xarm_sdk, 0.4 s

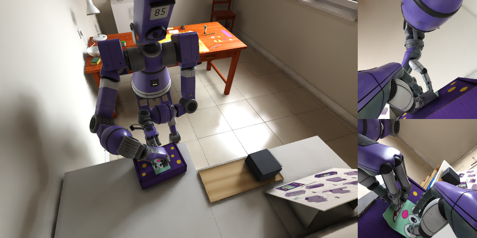R 510 -98 899, 7 -3 -100, -10 99 -4, 20, tips 15 29 125, 21 64 125, 4 64 125, -13 65 122. L 452 -101 899, 78 10 -62, -61 -8 -79, 0, tips 15 -40 124, 25 -52 126, 6 -52 125, -10 -41 59. Base. Camera 910 -121 1644, -64 20 -75, 31 95 -1
right.set_servo_cartesian([509.6, -98.2, 899.3, -177.8, 3.8, -174.2])
right.set_gripper_position(174)
right.move_thumb(15.3, 29.3, 124.5)
right.move_index(21.0, 63.9, 124.9)
right.move_middle(4.0, 63.9, 125.1)
right.move_ring(-12.6, 64.7, 122.0)
left.set_servo_cartesian([451.6, -101.2, 899.2, -128.0, 0.0, -82.8])
left.set_gripper_position(0)
left.move_thumb(15.4, -40.4, 124.4)
left.move_index(24.5, -52.3, 125.6)
left.move_middle(6.1, -51.7, 125.5)
left.move_ring(-9.9, -41.3, 59.4)
base.move(0.0, 0.0, 0.0)

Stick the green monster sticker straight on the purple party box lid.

right.set_servo_cartesian([508.5, -91.9, 878.4, -178.0, 3.8, -174.2])
right.move_index(21.0, 63.8, 124.9)
right.move_middle(4.0, 64.8, 126.0)
right.move_ring(-12.6, 65.5, 122.0)
left.set_servo_cartesian([451.6, -101.1, 899.0, -128.0, 0.0, -82.8])
left.move_thumb(15.4, -48.2, 121.8)
left.move_index(23.7, -49.4, 124.5)
left.move_middle(6.0, -48.2, 124.5)
left.move_ring(-9.9, -41.3, 59.3)
base.move(0.1, 0.1, 0.0)
